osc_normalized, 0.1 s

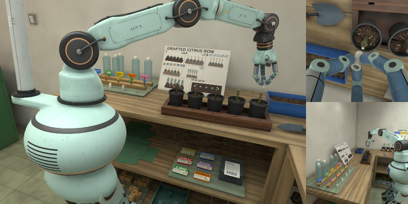R 436 -618 201, 14 -21 -97, 41 90 -13, 11, tips 0 -12 147, 12 7 147, -13 7 146. Base. Camera -594 -481 474, 86 33 -39, 36 -93 2

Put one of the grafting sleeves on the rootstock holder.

[0.002, 0.004, -0.012, 0.000, 0.000, 0.000, 1.00, 0.000, 0.000, 0.000, 0.000, 0.000, 0.000, 0.000, 0.000, 0.000, 0.000, 0.000, 0.000]
